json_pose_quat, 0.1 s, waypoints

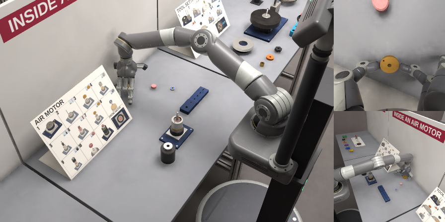R 798 10 10, 0 0 -100, -48 88 0, 50, tips 0 -38 160, 30 124 157, 0 35 161, -30 125 157. Base. Camera -190 1100 1311, 40 -58 -71, -82 -57 1
{"arm": {"position": [0.798, 0.010, 0.010], "rotation": [0.000, 0.248, -0.969, 0.000], "gripper": 0.050, "thumb": [0.000, -0.038, 0.160], "index": [0.030, 0.124, 0.157], "middle": [0.000, 0.035, 0.161], "ring": [-0.030, 0.125, 0.157]}, "base": [0.000, 0.000, 0.000]}

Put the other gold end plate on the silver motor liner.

{"arm": {"position": [0.798, 0.010, 0.011], "rotation": [-0.001, 0.248, -0.969, 0.000], "gripper": 0.048, "thumb": [0.000, -0.036, 0.159], "middle": [0.000, 0.033, 0.161], "ring": [-0.030, 0.125, 0.156]}, "base": [0.000, 0.000, 0.001]}
